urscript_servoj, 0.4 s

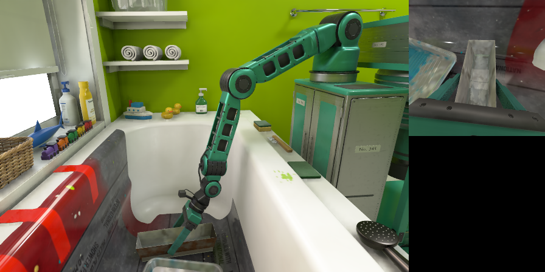R joints -14 107 3 62 -2 -29 8, 932 146 51, 59 21 -78, 11 -98 -17, 98. Camera 836 904 753, -5 -94 -32, -100 6 -2
servoj([-0.2385, 1.8664, 0.0507, 1.0861, -0.0351, -0.4974, 0.1448])
rq_move(60)

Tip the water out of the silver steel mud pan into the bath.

servoj([-0.2391, 1.8702, 0.0499, 1.0826, -0.0349, -0.5042, 0.1440])
rq_move(107)
